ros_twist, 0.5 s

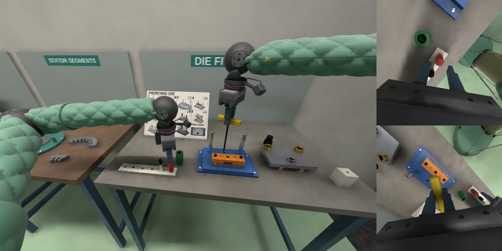R 599 -69 254, 0 -1 -100, -85 53 0, 17. L 527 156 107, 0 0 -100, -92 -39 0, 40. Base. Camera 152 15 472, 86 14 -49, 16 -99 0

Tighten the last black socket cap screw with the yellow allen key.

right_twist: {linear: {x: 0.002, y: -0.062, z: 0.001}, angular: {x: 0.01, y: 0.00, z: 1.89}}
right_gripper: {position: 0.000}
left_twist: {linear: {x: 0.000, y: -0.001, z: 0.000}, angular: {x: 0.00, y: 0.00, z: 0.00}}
left_gripper: {position: 0.040}
cmd_vel: {linear: {x: 0.000, y: 0.000}, angular: {z: 0.000}}
